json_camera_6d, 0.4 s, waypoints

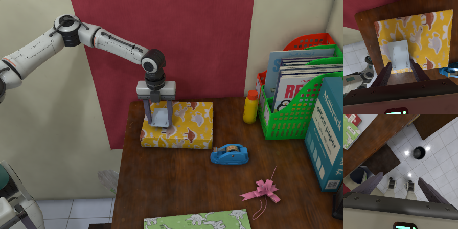R -377 336 756, 6 73 68, -71 51 -49, 128. L -43 21 1203, 6 73 68, 99 2 -11, 65. Camera 920, -6 -73 -68
{"right": {"position": [-0.377, 0.336, 0.756], "rotation": [0.704, 0.449, -0.551, -0.708, 0.511, -0.487], "gripper": 0.128}, "left": {"position": [-0.043, 0.021, 1.203], "rotation": [0.094, -0.678, 0.729, 0.994, 0.020, -0.109], "gripper": 0.065}}

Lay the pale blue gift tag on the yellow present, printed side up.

{"right": {"position": [-0.377, 0.336, 0.756], "rotation": [0.704, 0.449, -0.551, -0.708, 0.511, -0.488], "gripper": 0.128}, "left": {"position": [-0.042, 0.034, 1.225], "rotation": [0.094, -0.681, 0.726, 0.994, 0.020, -0.111], "gripper": 0.061}}
